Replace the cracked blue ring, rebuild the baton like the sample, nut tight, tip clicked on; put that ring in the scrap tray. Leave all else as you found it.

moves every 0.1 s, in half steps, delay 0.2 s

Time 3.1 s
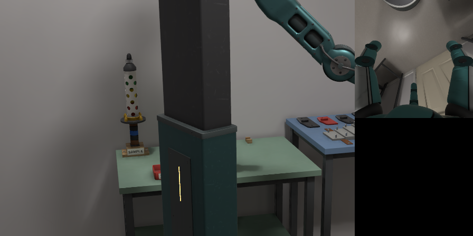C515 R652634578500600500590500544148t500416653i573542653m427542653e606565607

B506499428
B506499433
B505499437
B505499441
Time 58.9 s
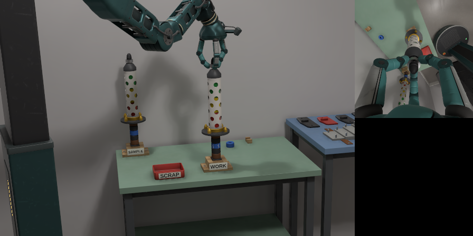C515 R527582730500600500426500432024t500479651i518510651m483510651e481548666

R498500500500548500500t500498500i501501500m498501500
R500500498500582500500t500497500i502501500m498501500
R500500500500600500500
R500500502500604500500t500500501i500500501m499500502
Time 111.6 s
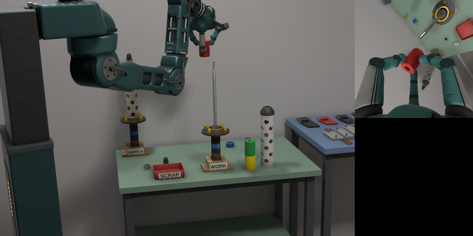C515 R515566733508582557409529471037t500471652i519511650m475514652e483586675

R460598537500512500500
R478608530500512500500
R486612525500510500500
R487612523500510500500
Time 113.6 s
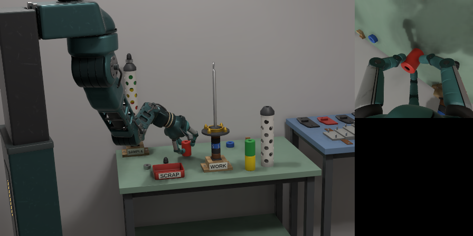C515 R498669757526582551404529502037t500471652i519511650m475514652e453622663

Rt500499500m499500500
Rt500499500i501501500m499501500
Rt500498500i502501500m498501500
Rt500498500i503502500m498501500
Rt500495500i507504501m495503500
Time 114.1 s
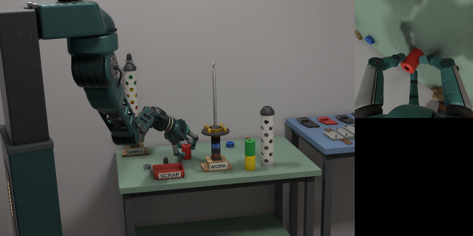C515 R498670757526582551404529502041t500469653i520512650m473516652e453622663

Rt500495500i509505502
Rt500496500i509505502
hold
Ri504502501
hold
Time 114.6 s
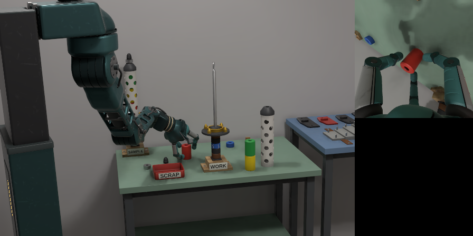C515 R498670757526582551404529502055t500463653i529517652m468518652e453622663

hold
R493488482t500495500i505503500m495503500
R486474465t500489500i510506500m490506500
R481464451500498500500t500485500i514508500m486508500
R483458449498496500500t500483500i515509500m485509500
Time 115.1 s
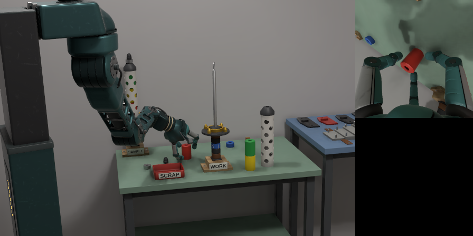C515 R497669754526582551404529502063t500460653i534520652m466520653e452625659

R487458453496494502500t500483500i515509500m485509500
R493458460496492502500t500483500i515509500m484509500
R499458462496490500500t500483500i515509500m485509500
R500456464494490500500
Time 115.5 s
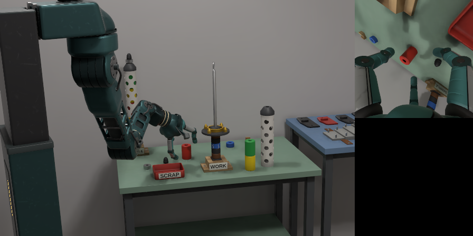C515 R494660744524583551404528499106t500438653i553530653m447530653e451631651

R500454464494490500500
R502454464494490502500
R504456464494490502500
R504456466494490500500
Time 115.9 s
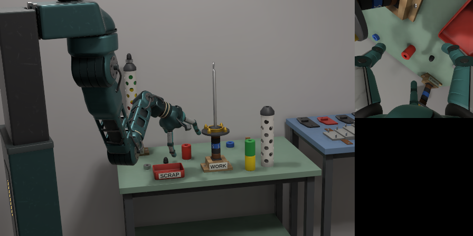C515 R494650736519585549404528490134t500424653i565537653m435537653e452633647

R504456464494490500500
R506456464494488500500
R512458463494486502500
R518460463494486502500
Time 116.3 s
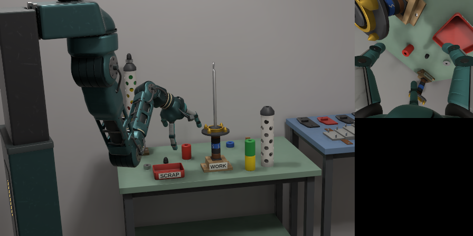C515 R494641729516587547405527483134t500424653i565538653m435537653e454634646

R524462462492486501500
R530466464490484501500
R538474467490482503500
R546482471492482503500
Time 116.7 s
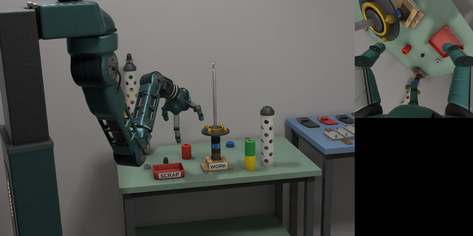C515 R498633721510589544408525471134t500424653i565538653m435537653e459632647

R552492474492484503500
R555500480492484501500
R555508486492484501500
R556514492492486501500
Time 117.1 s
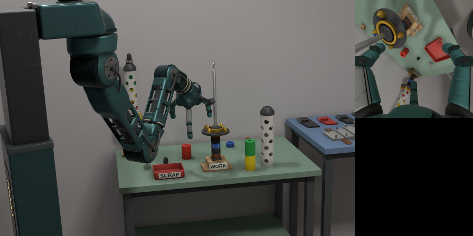C515 R508630715504592539412521459134t500424653i565538653m435537653e468629647

R556518494494488502500
R554522496494490502500
R552524501496490500500
R547528507496490500500
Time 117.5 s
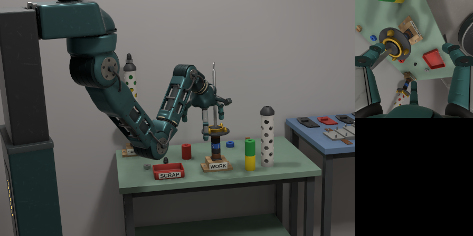C515 R519634713498594535416518449134t500424653i565538653m435537653e475627646

R535534520496492500500
R524538532t500504500i498499500m501499500
R509538538500498498500t500510500i493496500m506496500
R500532534500498498500t500512500i490494500m509495500
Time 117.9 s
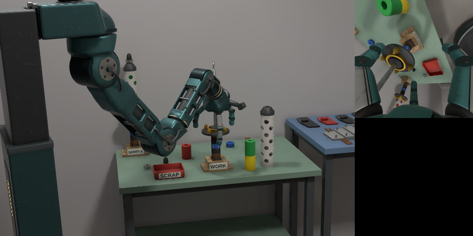C515 R529641717496595531420515442133t500425653i565537653m435537653e479624647

R497518520i490494500m509495500
R499506508t500497500i490494500m499501500
Rt500495500i499500500m501499500
Rt500502501i496498501m508495501
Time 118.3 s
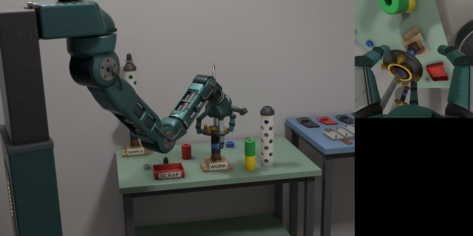C515 R529645721496595531420515442115t500434653i554531653m441534653e478623649

Rt500513500i487493499m519489500
Rt500516500i482490498m521488499
Rt500515500
Rt500518500i491495499m522487499
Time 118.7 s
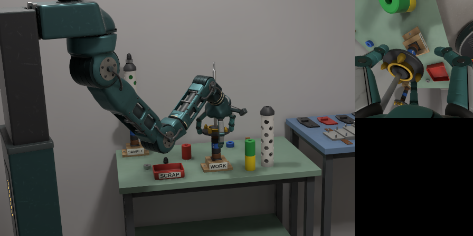C515 R528646722496595531420516442106t500432653i544526653m444532653e478623649

Rm521488499
hold
hold
R500480500
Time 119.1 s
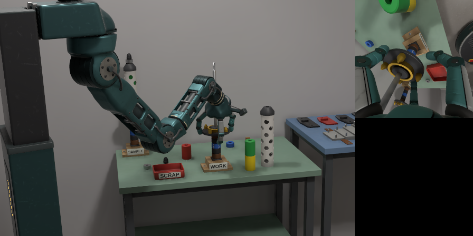C515 R528646722496595531420516442096t500433652i533519651m445532653e478623649

R500458500
R500430500
R500414498
R500406500
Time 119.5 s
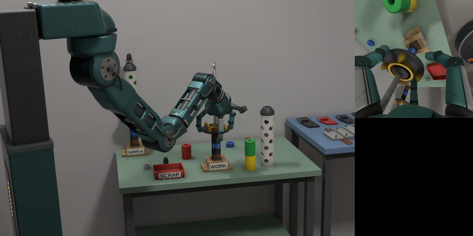C515 R529640722496595530420515442096t500433652i532519651m445532652e480621651

R500408500
R500408500
R500408500
R500408500
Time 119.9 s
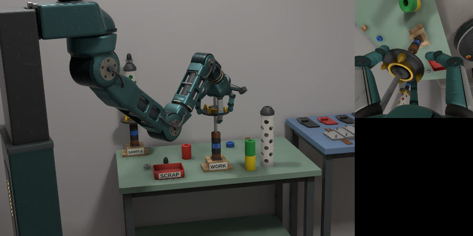C515 R528622722496595531420516442096t500433652i532519651m445532652e485612657

R500408498
R500408498
R500408498
R500408500
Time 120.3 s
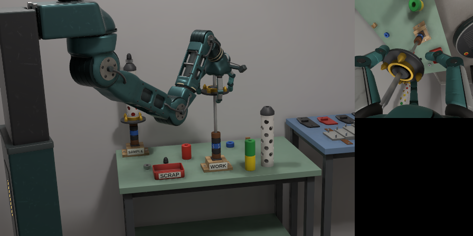C515 R529603721496595530420516442096t500433652i532519651m445532652e490600663

R500408500
R498414500
R496424500
R490444507502502500500
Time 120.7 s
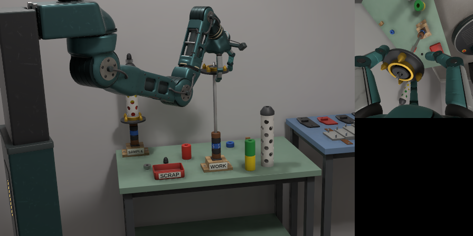C515 R529584722496595530420515442096t500433652i532519651m445532652e494586667

R481464517502506500500
R462486535500510500500
R445502550500512500500
R432518565500516500500
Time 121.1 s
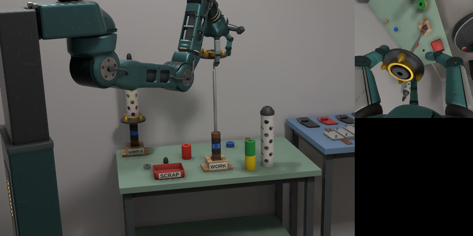C515 R526574724497595531419516444096t500433652i532519651m445532652e492579672

R427532571502522500500
R426552567502524500500
R434570561500524500500
R447584548500524500500
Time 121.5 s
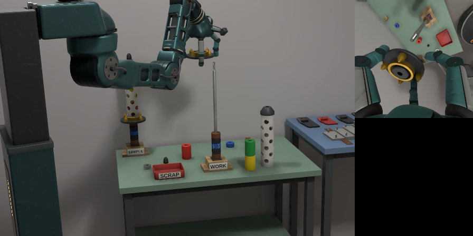C515 R512579738501595531412515455096t500433652i532519651m445532652e477583680

R460596537500522500500
R472606524502522500500
R481610517502520500500
R485612513500520500500
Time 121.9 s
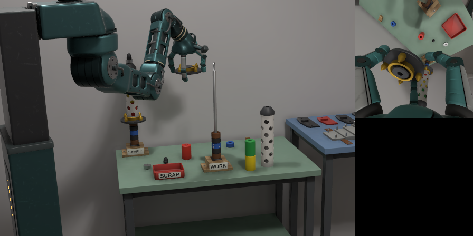C515 R502598747506595530406515471096t500433652i532519651m445532652e466594680

R487612511500518500500
R487612509502518498500
R489612509502518498500
R487612511500518500500
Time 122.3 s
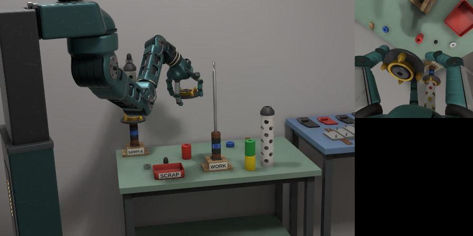C515 R499622750510595529402515484096t500433652i532519651m445532652e460605675

R489610511500518500500
R489600509502518500500
R490586507502514500500
R494564504500510500500
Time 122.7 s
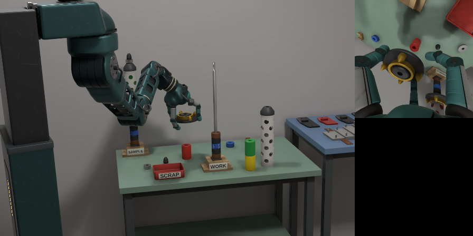C515 R496646752514595527401515497096t500433652i532519651m445532652e456609673

R496544502
R498520500
R500506498
hold
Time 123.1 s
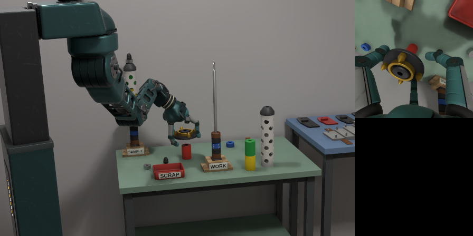C515 R495659753516595526401515503096t500433652i532519651m445532652e455609674

hold
hold
hold
R500496500
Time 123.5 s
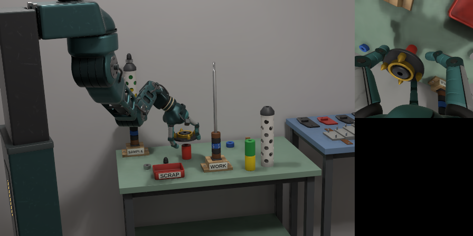C515 R495659753516595526401515503096t500433652i532519651m445532652e455609674

hold
hold
hold
R500512500
R500524502
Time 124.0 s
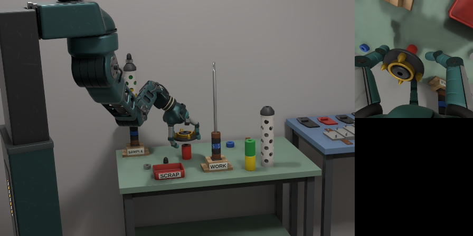C515 R495659753516595526401515503096t500433652i532519651m445532652e455609674

R500528500
R498522502
R498520500
R500516500t500513501m516490500
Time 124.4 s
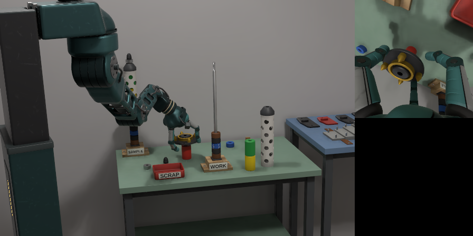C515 R495664753516595526401515503096t500433652i532519651m445532652e455609674

R500510498t500504500m505497500
R500502500t500499500m499500500
Rt500499500i501501500
Rt500498500i502501500m499501500
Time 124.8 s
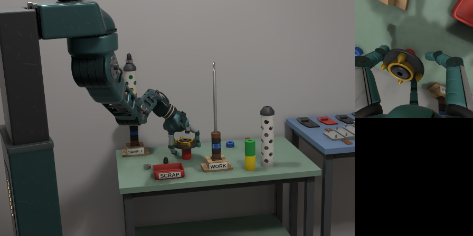C515 R495667753516595526401515503097t500432652i532519651m444533652e455608674

Rt500498500i503502500m499501500
Rt500496500i507504500m496503500
Rt500494500i517510501m491505500
Rt500491500i525515501m487507500
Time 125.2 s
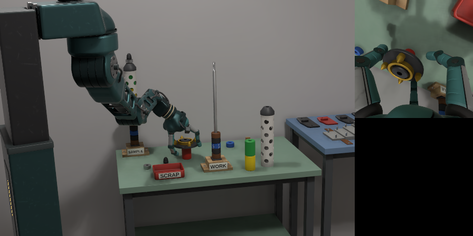C515 R495667754516595527401515503104t500429652i536521651m441534652e455608674

Rt500494500i524514501m491505500
Rt500499500m497502500
Rt500504500m502499500
Rm503498500
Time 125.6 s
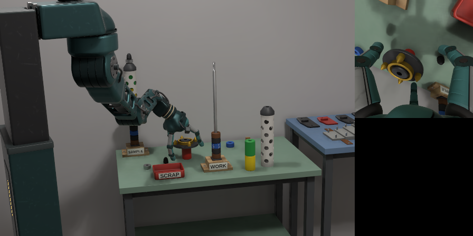C515 R495667754516595527401515503139t500421652i563536653m429541652e455608674

Rt500502500m503498500
Rm503498500
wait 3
R493484484
R486468467t500502501i499499500m502499500
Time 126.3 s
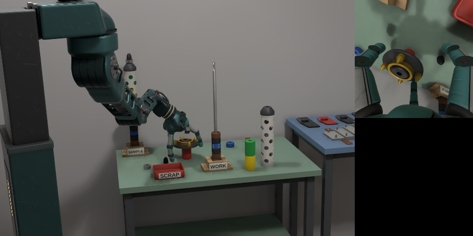C515 R495666753516595527401515503134t500425652i564537653m435538653e455608674

R481454449502496500500t500508501i494496500m507496500
R484444437502492500500t500511500i491495500m510494500
R491438422504488498500t500509500i491495500m510494500
R500434416504484498500t500506500i491495500m510494500
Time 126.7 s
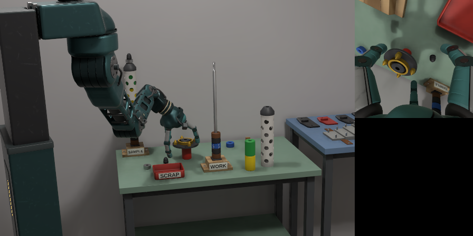C515 R492658744515595528401516501120t500432653i559534653m441534653e453620665

R514434411504480500500t500505500i491495500m510494500
R526434412506478500500t500505500i491495500m510494500
R549444421506476498500t500507500i490494500m510494500
R572456433506474498500t500508500i490494500m510494500
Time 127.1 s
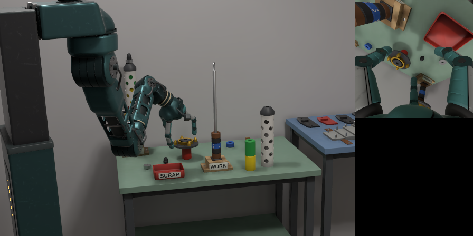C515 R495642724512593535403518486094t500441653i547527653m455526653e454630652

R593474452508472497500t500508500i490494500m510494500
R604492473508474497500t500508500i489494500m510494500
R604506493506478498500t500510500i491495500m505497500
R593516508506484498500t500512500i495497500m505497500
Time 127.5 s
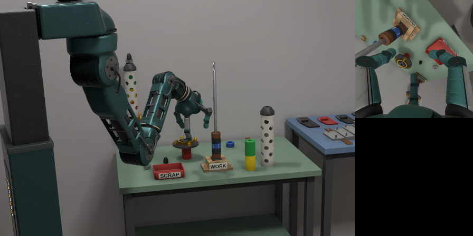C515 R511638716507591541407520471071t500450653i536521653m465520653e465632645

R568526524504488498500t500512500i497498500
R541532537t500502499i495497499m505497499
R519532545502498500500t500501500i499499500m501500500
R507530544t500506500i495497500m505497500
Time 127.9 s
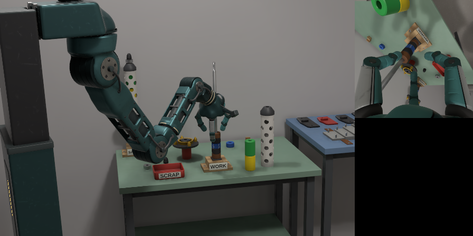C515 R526643720503590543410522462054t500462653i530517653m471517652e473629645

R500520528t500512500m508495500
R499508512t500513500i495497500m504498500
Rt500506500i495497500m504497500
Rt500501499i498499499m501499499
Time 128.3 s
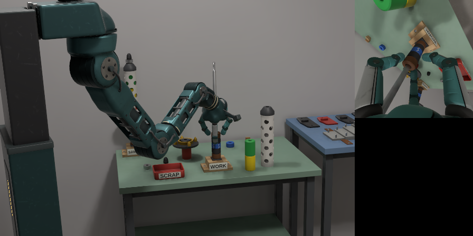C515 R527647726503590544410522462040t500472653i525514653m477514652e473627647

Rt500503498i495497498m507496498
Rt500506498i494496497m509495497
Rt500506498
Rt500507498i496498498
